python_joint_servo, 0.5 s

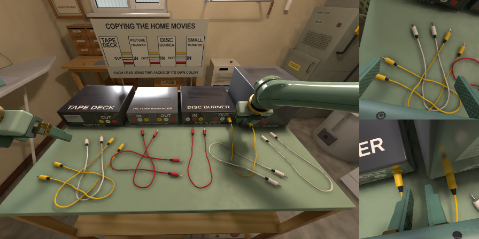R joints 115 47 -115 100 92 -70 81, 607 -260 72, 45 -2 -89, -2 -100 2, 19. L joints 136 88 -110 134 -127 99 -164, 426 366 171, 43 -1 -90, -1 -100 1, 110. Torso joints 270. Base. Head 0 41. Camera 178 0 452, 75 0 -66, 0 -100 0
right.servo_j([2.000, 0.817, -2.006, 1.754, 1.597, -1.227, 1.409])
right.gripper.move(0.019)
left.servo_j([2.373, 1.541, -1.924, 2.339, -2.214, 1.720, -2.867])
left.gripper.move(0.110)
torso.move(0.270)
base.move(0.000, 0.000, 0.000)
head.move(0.000, 0.722)

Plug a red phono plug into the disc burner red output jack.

right.servo_j([2.004, 0.489, -2.001, 1.717, 1.636, -1.333, 1.784])
right.gripper.move(0.026)
